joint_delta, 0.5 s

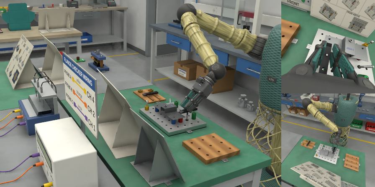R joints 119 27 55 118 52 65 109, 777 -24 100, 73 -3 -68, -5 -100 -2, 21. Torso joints 570. Camera 1745 1141 753, -48 -80 -37, -86 51 1

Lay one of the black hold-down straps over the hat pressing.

R491498496499488499507479
